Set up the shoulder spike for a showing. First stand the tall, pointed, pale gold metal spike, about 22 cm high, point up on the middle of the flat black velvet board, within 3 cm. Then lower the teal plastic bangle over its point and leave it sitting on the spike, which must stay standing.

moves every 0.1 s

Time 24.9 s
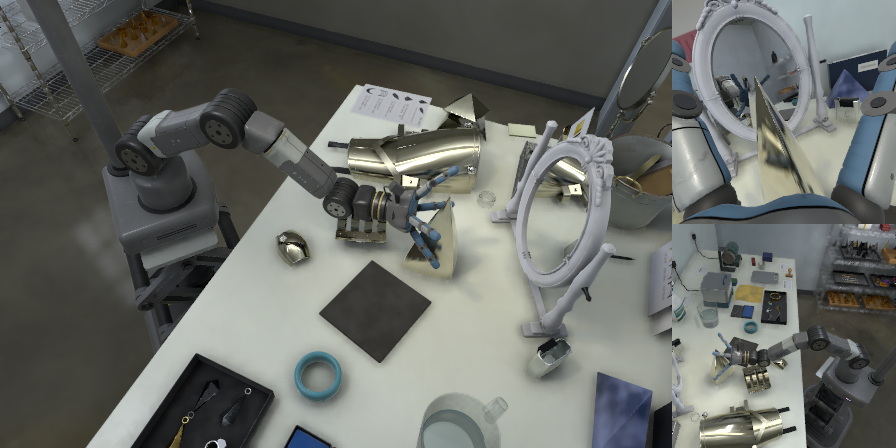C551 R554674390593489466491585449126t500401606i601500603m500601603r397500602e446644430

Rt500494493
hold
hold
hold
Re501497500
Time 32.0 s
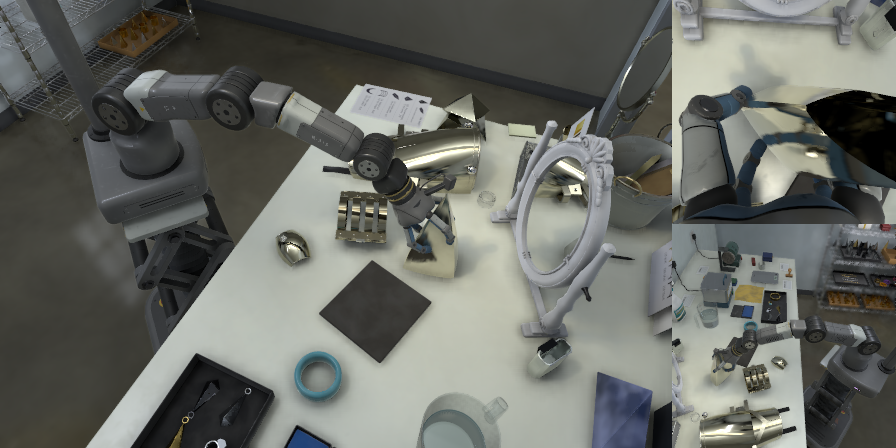C551 R549690392560577478437528428065t500451623i536500622m500530623r463500623e453631428

Ri461500481
Rm499460474
Rm499460474
hold
R500501499m499460474r547500472
R500494499i462501482m498460474
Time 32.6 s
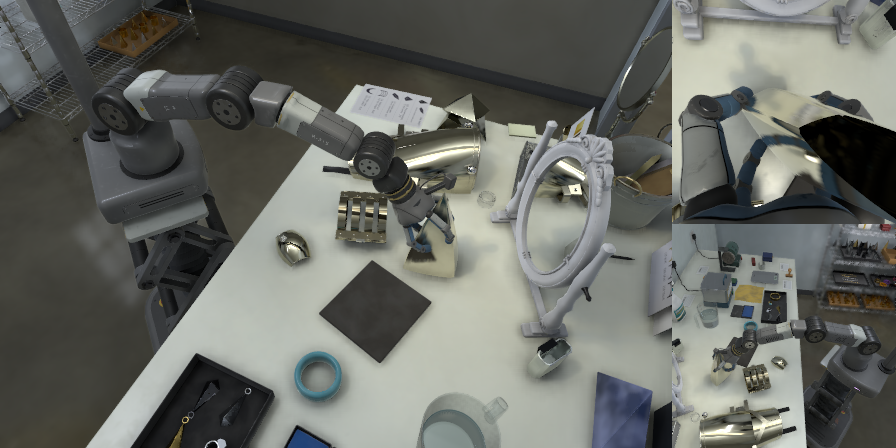C551 R549690392559578478437528428064t500452623i535500622m500530623r463500623e453631428

R500487499500499499500t500536489i462501482m498460474
R501482499i463501482m498460474r546501472
R500478499i464501482m497460474r546501472
R499481500i464501482m497460474r546501472
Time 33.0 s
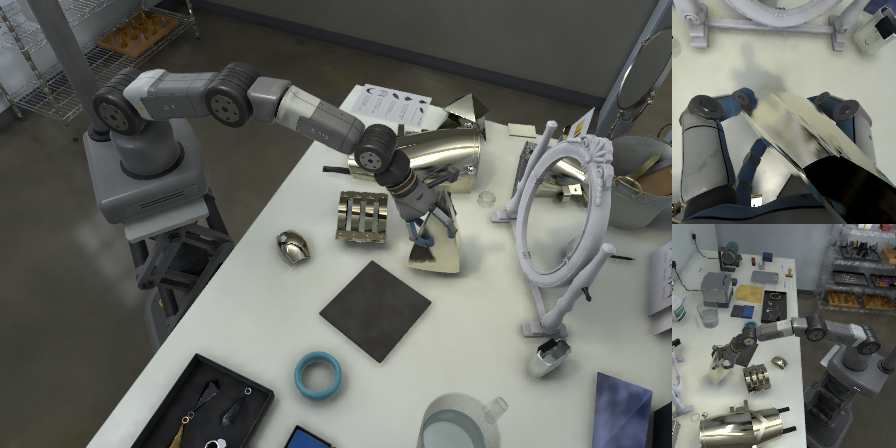C551 R549684392559578479437528427062t500454622i534500622m500530623r464500623e452628428

R499486500i464501482m497460473r546501472
R499492500i464501482m497460473r546501472
Ri464502482m496460473r546501472
Ri464502482m496460473r546501472
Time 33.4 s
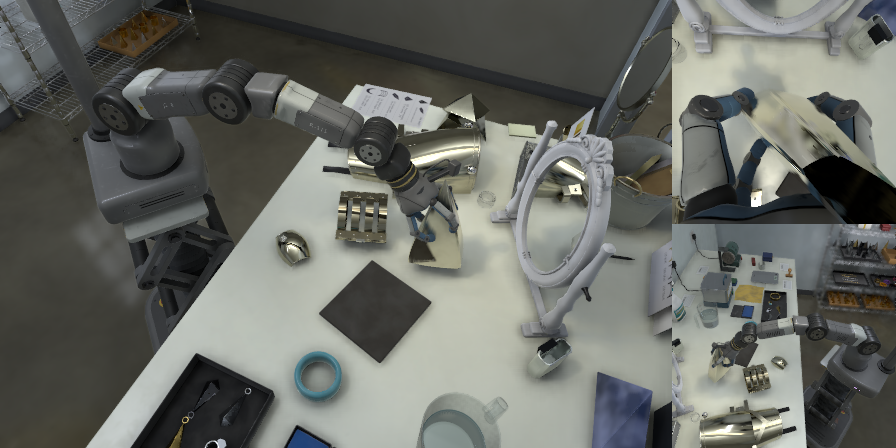C551 R549681392560577479437528427062t500454622i534500622m500530623r464500623e452627428

Ri464502483m496460474r546501472
R498498499i464502483m496460474r547502472
R494497494500502500500i464502483m496460474r547502472
R489495488501503501500i464502483m495460473r547502471
R482494480501505502500i465502483m495460473r547502471
